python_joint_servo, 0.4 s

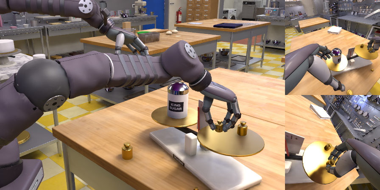R joints -23 56 23 65 -73 52 62, 759 131 199, 10 1 -99, 99 9 10, 15, tips 15 25 139, 21 55 141, 3 55 140, -12 50 136, -27 52 121. L joints 1 -17 -6 112 -12 37 30, 499 373 331, 25 -43 -87, -86 -50 0, 102, tips 15 17 139, 21 -101 140, 4 -100 141, -13 -101 136, -28 -104 121. Torso joints 536. Camera 522 -628 575, 1 94 -34, 100 -1 -1
right.servo_j([-0.397, 0.974, 0.394, 1.129, -1.276, 0.906, 1.088])
right.gripper.move(0.015)
right.move_thumb(0.015, 0.025, 0.139)
right.move_index(0.021, 0.055, 0.141)
right.move_middle(0.003, 0.055, 0.140)
right.move_ring(-0.012, 0.050, 0.136)
right.move_little(-0.027, 0.052, 0.121)
left.servo_j([0.022, -0.295, -0.103, 1.947, -0.213, 0.654, 0.532])
left.gripper.move(0.102)
left.move_thumb(0.015, 0.017, 0.139)
left.move_index(0.021, -0.101, 0.140)
left.move_middle(0.004, -0.100, 0.141)
left.move_ring(-0.013, -0.101, 0.136)
left.move_little(-0.028, -0.104, 0.121)
torso.move(0.536)

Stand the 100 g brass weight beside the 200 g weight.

right.servo_j([-0.395, 0.984, 0.389, 1.118, -1.282, 0.897, 1.087])
right.gripper.move(0.000)
right.move_thumb(0.016, 0.038, 0.137)
right.move_index(0.020, 0.048, 0.139)
right.move_middle(0.004, 0.051, 0.139)
right.move_little(-0.027, 0.053, 0.121)
left.servo_j([0.022, -0.295, -0.104, 1.946, -0.212, 0.655, 0.531])
left.gripper.move(0.103)
left.move_index(0.021, -0.101, 0.141)
left.move_ring(-0.012, -0.102, 0.136)
